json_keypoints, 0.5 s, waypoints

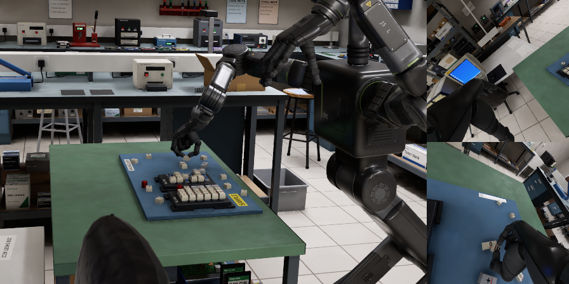R 464 -266 41, -11 6 -99, 78 -61 -12, 4, tips 18 32 107, 18 59 108, 7 44 65, -9 40 58, -21 40 53. L 419 442 413, 0 0 -100, -100 0 0, 96, tips 15 12 123, 21 -106 124, 4 -106 125, -13 -107 122, -28 -104 102. Base. Camera 909 1575 589, -27 -93 -25, -96 27 4
{"right": {"points": [477.0, -273.5, 160.2, 454.4, -258.8, 42.7, 473.4, -273.5, 39.7], "thumb": [18.1, 32.1, 106.9], "index": [18.3, 59.1, 107.9], "middle": [6.8, 43.6, 65.3], "ring": [-9.4, 40.4, 58.0], "little": [-21.2, 40.3, 52.7]}, "left": {"points": [419.5, 442.6, 533.4, 361.3, 442.4, 413.5, 477.3, 442.5, 413.3], "thumb": [15.1, 12.0, 123.1], "index": [21.1, -105.7, 124.2], "middle": [4.0, -106.2, 125.3], "ring": [-12.5, -106.9, 121.5], "little": [-28.1, -104.4, 102.2]}, "base": [0.0, 0.0, 0.000]}

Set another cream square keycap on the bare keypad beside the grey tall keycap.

{"right": {"points": [474.3, -188.1, 170.4, 450.0, -196.1, 52.7, 468.9, -190.3, 50.1], "thumb": [18.1, 37.9, 104.1], "index": [19.3, 53.0, 104.9], "middle": [6.8, 45.0, 62.6], "ring": [-9.9, 41.2, 56.8], "little": [-21.4, 41.9, 51.1]}, "left": {"points": [419.2, 442.7, 532.3, 361.0, 442.4, 412.4, 477.0, 442.5, 412.3]}, "base": [0.1, 0.2, 0.000]}
